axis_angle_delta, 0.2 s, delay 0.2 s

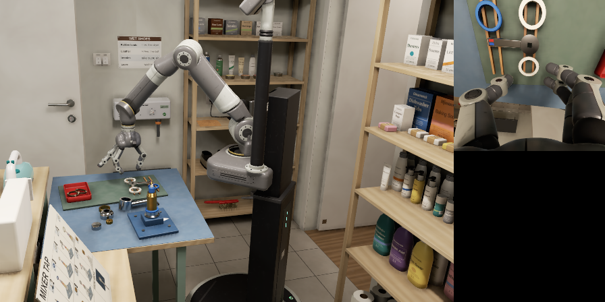R 572 121 86, 0 2 -100, 67 75 2, 62, tips 0 -45 176, 30 40 178, 0 40 178, -30 123 158. Base. Camera -563 1661 834, 37 -87 -33, -91 -40 5

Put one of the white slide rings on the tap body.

position: 0.0 0.1 -1.5; rotation: -0.45 -0.70 -0.56 0.4; gripper: 6.0; thumb: 0.0 0.3 0.0; index: 0.0 0.1 0.0; middle: 0.0 0.0 0.0; ring: 0.0 0.3 -0.3
base: 0.0 0.0 0.0
